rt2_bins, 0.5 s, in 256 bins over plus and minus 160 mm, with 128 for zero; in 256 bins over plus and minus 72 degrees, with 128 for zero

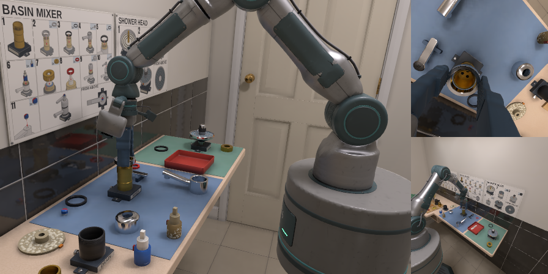R 627 -20 113, 0 10 -99, -8 99 10, 58. Base. Camera 396 845 472, 1 -95 -30, -100 -3 7

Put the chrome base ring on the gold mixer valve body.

0 128 128 120 128 128 128 105 128 128 128
